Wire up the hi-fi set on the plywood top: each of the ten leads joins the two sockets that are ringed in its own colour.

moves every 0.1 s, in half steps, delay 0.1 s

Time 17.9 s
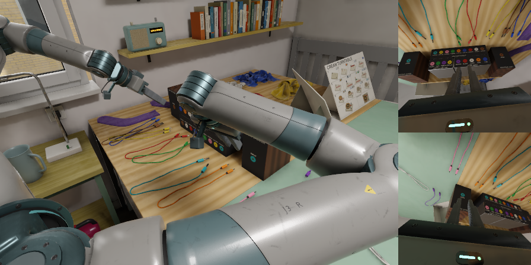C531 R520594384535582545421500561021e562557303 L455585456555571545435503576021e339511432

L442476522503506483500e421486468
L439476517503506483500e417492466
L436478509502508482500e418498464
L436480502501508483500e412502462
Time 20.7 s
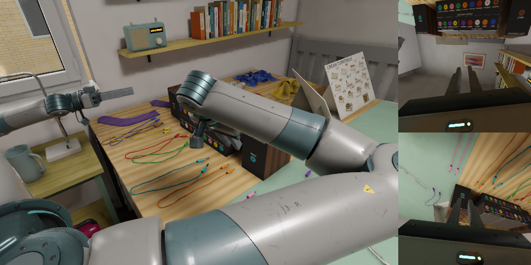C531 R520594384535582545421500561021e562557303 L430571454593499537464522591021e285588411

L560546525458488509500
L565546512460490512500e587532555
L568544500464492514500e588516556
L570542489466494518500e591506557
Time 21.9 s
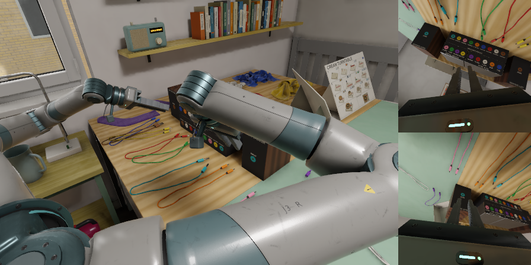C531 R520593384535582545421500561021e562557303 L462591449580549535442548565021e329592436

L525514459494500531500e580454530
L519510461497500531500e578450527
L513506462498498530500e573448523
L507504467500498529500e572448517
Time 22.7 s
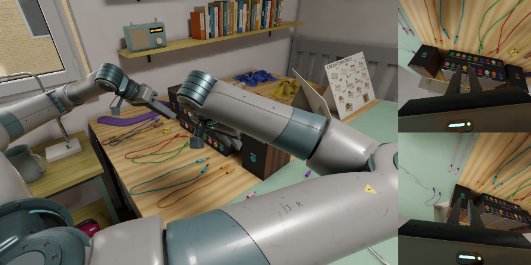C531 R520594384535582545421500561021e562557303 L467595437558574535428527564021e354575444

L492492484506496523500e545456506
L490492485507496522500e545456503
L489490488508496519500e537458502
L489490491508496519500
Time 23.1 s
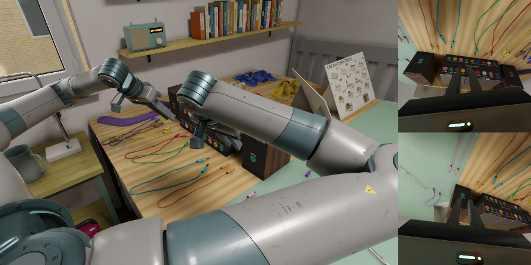C531 R520594384535582545421500561021e562557303 L466594435548579538424516563021e361567445

L488488493507498514500
L488492493506498513500
L489490495505498511500
L491492494504498509500e519480499
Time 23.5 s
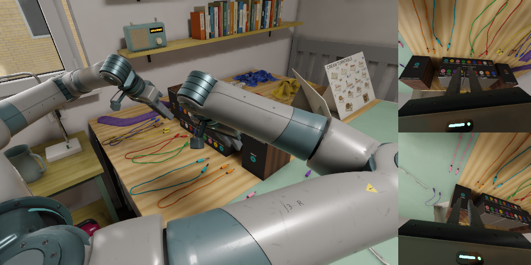C531 R520594384535582545421500561021e562557303 L464592434539581543422505562021e366561445

L493492497503498508500e513480498
L493494497503498505500
hold
hold
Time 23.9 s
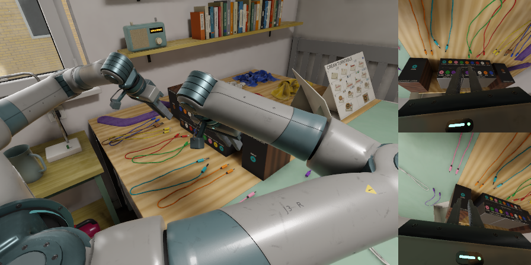C531 R520594384535582546421500561021e562557303 L463591434535582545421500561021e369558445

hold
R509496511502496503486 L507510493500498500503
R525496527506492506500 L519526485
R549492549512484514500 L535552474500494500500e547514495
R569490567515478519500 L552572466500492500500e564512488
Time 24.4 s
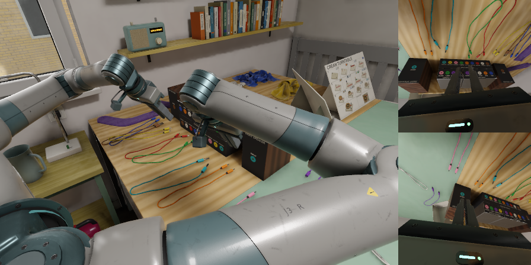C531 R522593386533582547420498560004e562558301 L464593433535582546420500561024e371558445

R583486581520472523500 L562588459500490500500
R591482589523470523500 L566594456500490500500
R594480594524470525500 L565598454500490500500e590560473
R595480595524470525500 L565598454500490500500e588562470
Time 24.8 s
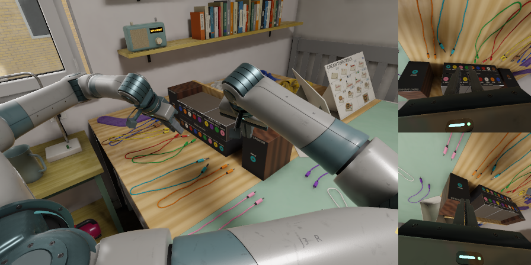C531 R534592398515580558413483547004e565563289 L474607427532582547417500556024e383562443

R587490594523472523500 L565598454499490498500e586564464
R571504588521476517500 L563598453499490498500e583562462
R543524575515486512500 L557584459499490498500
R518540555 L545568467502492499500
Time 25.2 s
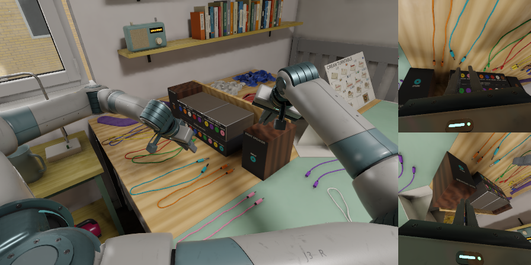C531 R550591414494573568411466529004e565568288 L486624419529582549414500551024e398573437

R498546533 L530546477
R494542513502500499500 L518530483
R495532503 L509514489499498498500
R496526501 L503508493
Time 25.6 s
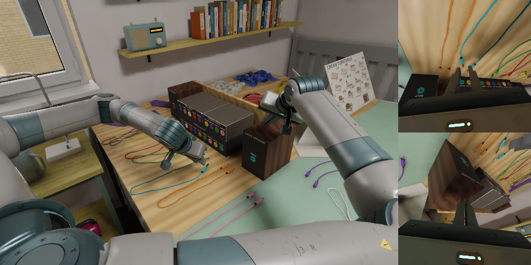C531 R552598421490571570411463525004e564573292 L492634414527582551412499548024e407579432

R496522501 L501502497
R496524501
R496532501
R496538501
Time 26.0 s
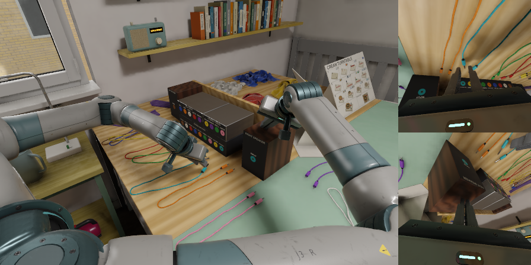C531 R552600421491570571411463525003e563574291 L493635413527582550412500547024e408580431

R496540501
hold
hold
hold
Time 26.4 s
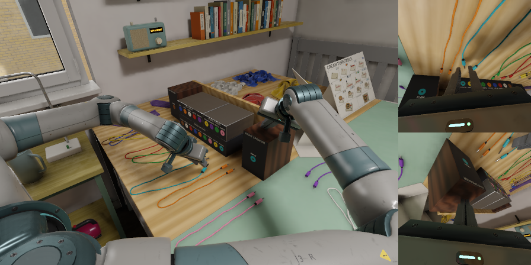C531 R552600421491568573410463524002e563575290 L493635413527582550412500547024e408580431

hold
L501500504
L502500506
hold
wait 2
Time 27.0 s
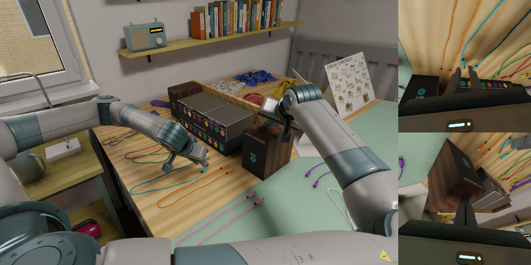C531 R552600421491568573410463524002e563575290 L493635414527582550412500547024e408580431

L503514505500502500500
L506528508
L507542510
L507544510
L504540509
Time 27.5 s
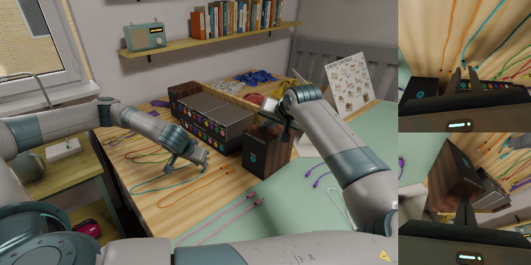C531 R552600421491568573410463524002e563575290 L494638415527582550412500548024e407583431

L503532508
L502524506
L499518503e499506498
L499510503e500498500
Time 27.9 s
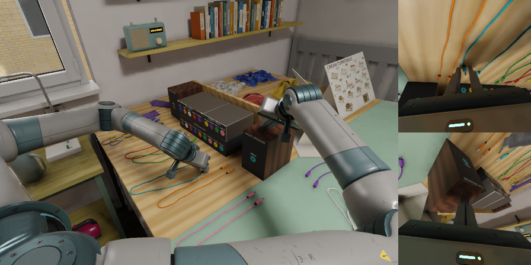C531 R552600421491568573410463524002e563575290 L495645416527582550412500548024e407586430

hold
hold
L501502502500500500476
hold
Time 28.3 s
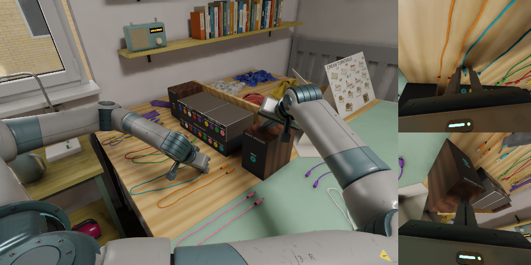C531 R552600421491568573410463524002e563575290 L495645416527582550412500548024e407586430

hold
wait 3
L496488493
L493472483500502500500
L510454469500510500500
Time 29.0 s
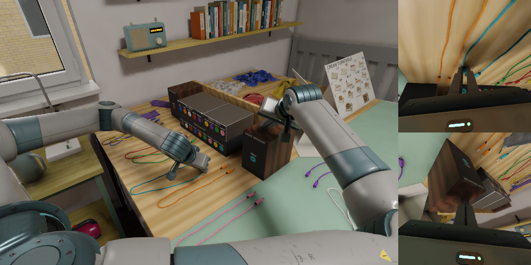C531 R552600421491568573410463524002e563575290 L495645416527582550412500548012e407586430

L537444458500518500500
L574446453500528500500
L603450453500536500500e558458476
L619456454500542500500e562458471
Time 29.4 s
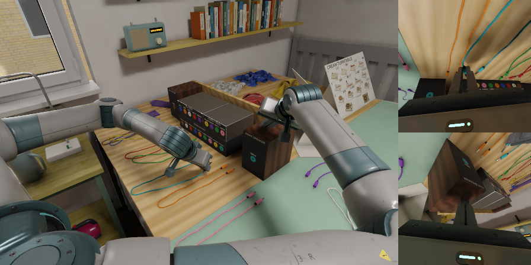C531 R552600421491568573410463524002e563575290 L499637409532582548416500555012e411582429

Re498504508 L623458457499544498500e558462468
L613466463499540498500e549472469
L598472473499534498500e542480472
L571486491499522498500e530486480
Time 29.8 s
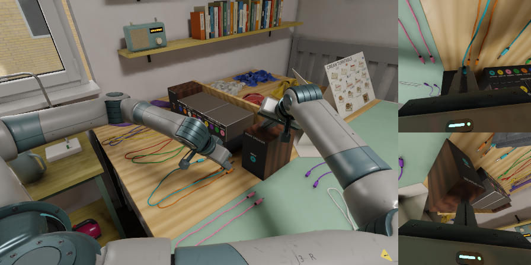C531 R552600421491568573410463524002e564574290 L519630402542582539432500573012e422575424

L547496505
L525500512
L511502509
L506502506
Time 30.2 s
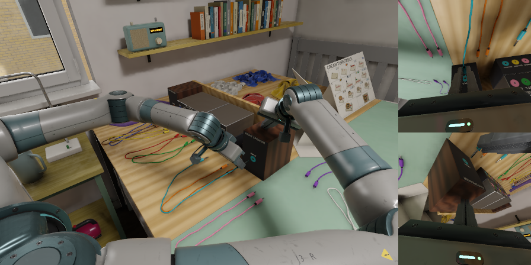C531 R552600421491568573410463524002e564574290 L529628401545582535439500579012e426573421

L502502503
hold
hold
hold
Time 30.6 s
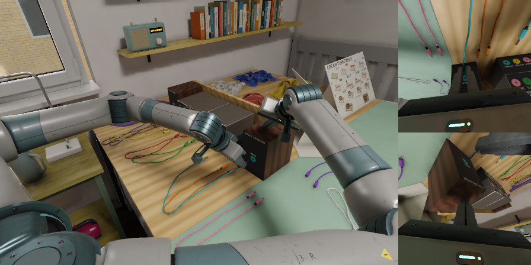C531 R552600421491568573410463524002e564574290 L530628401546582535439500579012e426573421

L507500503
L515500504
L519500507
L518500509
L516500513
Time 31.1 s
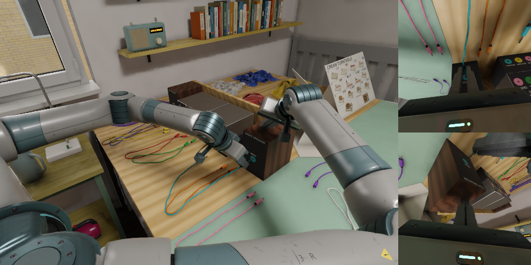C531 R552600421491568573410463524002e564574290 L533629402546582535439500579012e427573420

L515500512
L511500509
L506500506500500500500
hold
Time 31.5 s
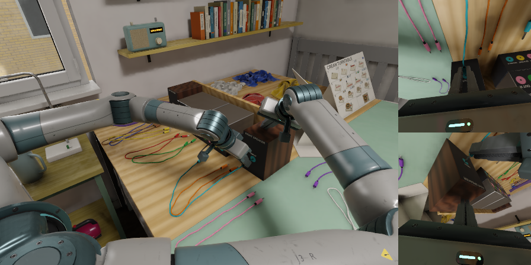C531 R552600421491568573410463524002e564574290 L535628403545582535439500579012e428573419

hold
hold
L506500508
L513500513
L519500518
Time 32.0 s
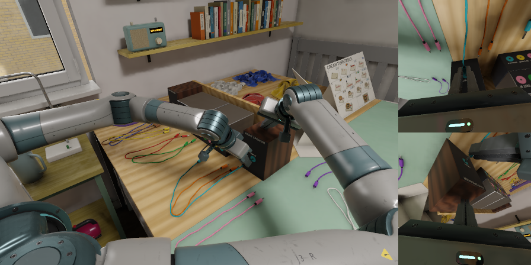C531 R552600421491568573410463524002e564574290 L535628404545582535439500579012e428573418

L523500520
L524500522
L524500522
L519500518
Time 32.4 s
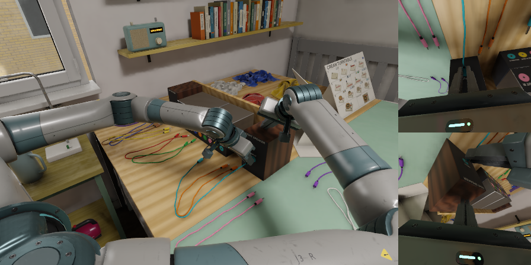C531 R552600421492568573410463524002e564575290 L538628406545583534439500579012e430573417

L512500511
L501500502
L492500496
L488500493
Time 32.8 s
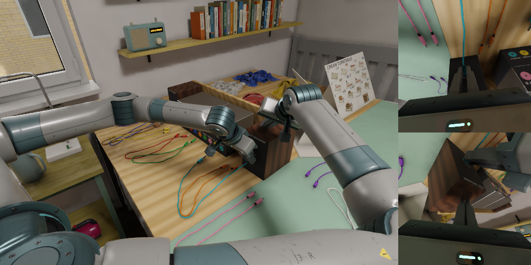C531 R553600421492568573410463524003e563575290 L540628407544583534439500579012e431573416

hold
hold
hold
hold
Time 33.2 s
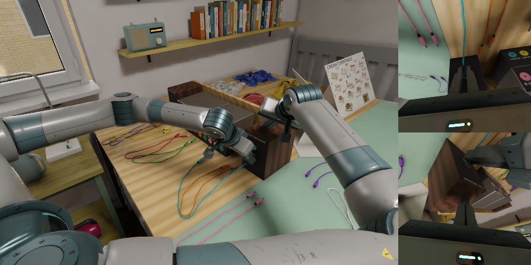C531 R553600421492568573410463524002e564574290 L539628407546582535439500579012e430573417

L498500501500500500500
hold
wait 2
L498500501500500500511
hold
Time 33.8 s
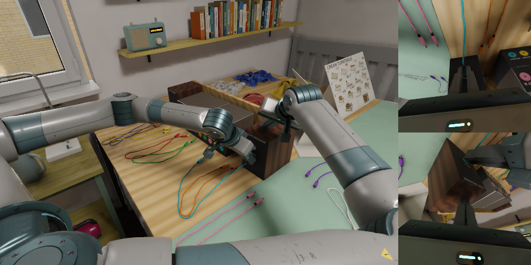C531 R553600421492568573410463524002e564575290 L539628407546582535439500580012e430574417

hold
hold
L497498499
R491526497 L491488494498500501500
R491508497 L478472486
